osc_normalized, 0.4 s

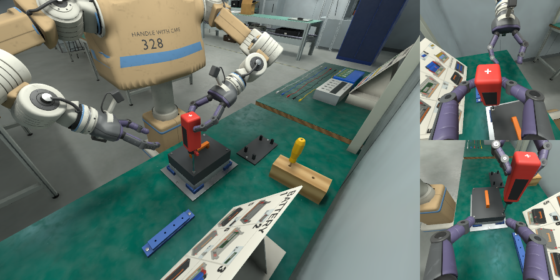R 332 -251 252, 11 76 -64, 99 -14 0, 57, tips 0 -37 146, 0 37 147. L 405 -154 292, -12 -88 -46, -99 15 -3, 35, tips 0 25 145, 0 -27 147. Base. Camera 738 -422 578, -55 55 -63, 70 71 2

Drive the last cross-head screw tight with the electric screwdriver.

[-0.002, 0.001, 0.001, 0.000, 0.000, 0.000, 0.10, 0.000, 0.000, 0.000, 0.000, 0.000, 0.000, -0.001, -0.001, -0.020, 0.000, 0.000, 0.000, 0.68, 0.000, 0.006, 0.006, 0.000, 0.000, 0.000, 0.000, 0.000, 0.000]
